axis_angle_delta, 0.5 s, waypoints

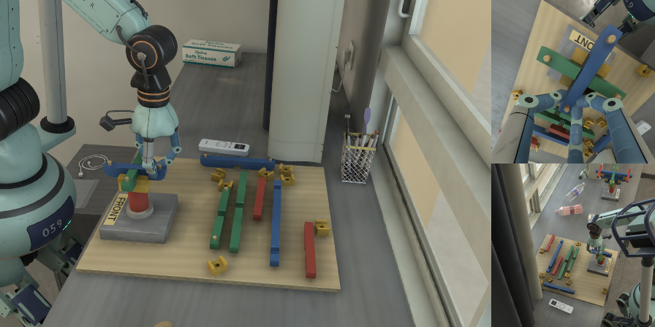R 330 40 956, -4 -5 -100, -32 95 -3, 11, tips 0 -18 145, 6 10 141, -5 10 141. Base. Camera 801 -591 1466, -33 77 -54, 91 41 3

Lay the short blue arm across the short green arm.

position: -0.1 0.1 0.1; gripper: 2.4; thumb: 0.0 -0.7 0.0; index: 0.9 0.4 0.2; middle: -0.9 0.4 0.2
